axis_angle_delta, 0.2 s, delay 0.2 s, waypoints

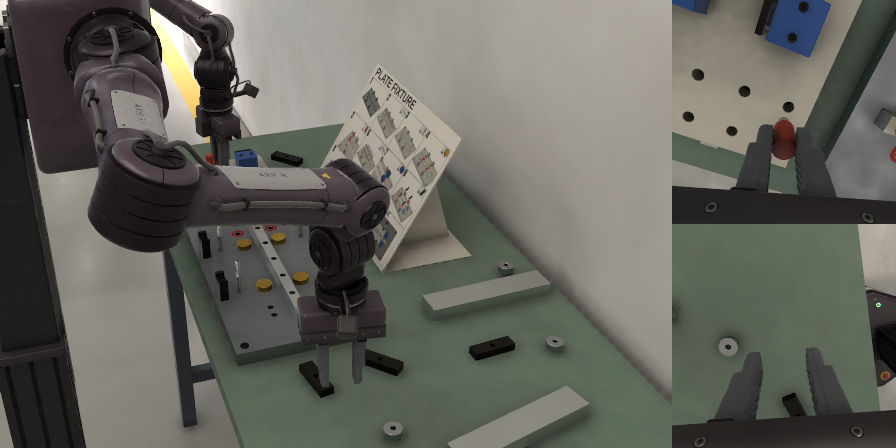R 298 -411 167, 0 0 -100, -99 17 0, 34. L 308 387 109, 0 0 -100, 28 -96 0, 17. Base. Camera -20 -1312 963, 28 82 -50, 95 -33 0

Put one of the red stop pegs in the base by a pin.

right position: -0.1 0.0 0.0; rotation: 0.32 0.10 0.94 0.5
left position: -0.3 -5.3 -0.2; rotation: -0.04 -0.04 -1.00 1.5; gripper: 0.0
base: 0.0 0.0 0.0
